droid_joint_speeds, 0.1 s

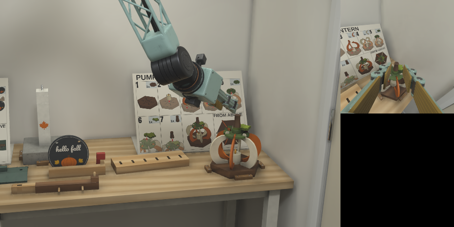R joints 2 48 105 118 42 -152, 1012 161 249, 64 57 -51, 66 -75 0, 38. Torso joints 191. Camera 495 -1326 728, 21 93 -31, 98 -22 2

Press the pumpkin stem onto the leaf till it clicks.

[0.03, -0.10, 0.06, -0.08, 0.00, 0.06, 0.79, 0.000]
